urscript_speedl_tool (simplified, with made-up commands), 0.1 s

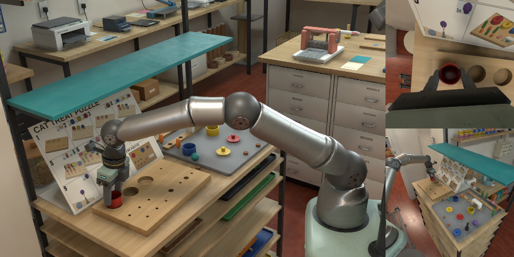R -286 777 1131, -16 99 6, 38 0 92, 50. Base. Camera 832, -2 44 90, 100 5 0

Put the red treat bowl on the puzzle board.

speedl(in_tool([-0.007, -0.003, 0.034, 0.00, 0.00, 0.00]), a=5)
rq_move(163)
set_base([0.000, 0.000, 0.00])
